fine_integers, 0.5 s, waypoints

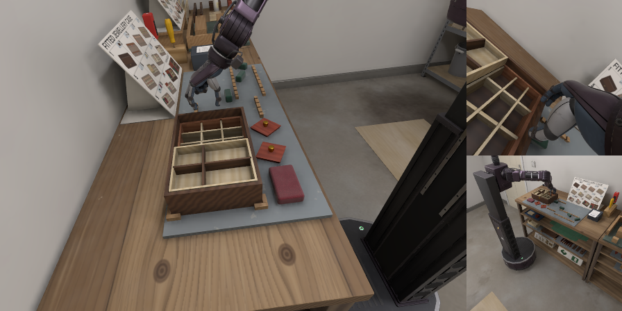R 555 -240 977, 0 2 -100, 100 -2 0, 49, tips 13 8 105, 20 70 105, 5 70 105, -8 34 56, -18 33 50. Base. Camera 515 357 1319, -3 -74 -68, -99 10 -7
55524,-23962,97729,-22308,-21969,-207,4900,1276,833,10471,1960,7006,10522,503,6980,10505,-805,3364,5568,-1759,3286,4969,0,0,0

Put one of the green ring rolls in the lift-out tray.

54976,-29518,92549,-22164,-22247,-32,4873,1207,896,10484,1955,7001,10525,500,6986,10501,-809,3356,5566,-1739,3283,4966,-1,-11,0
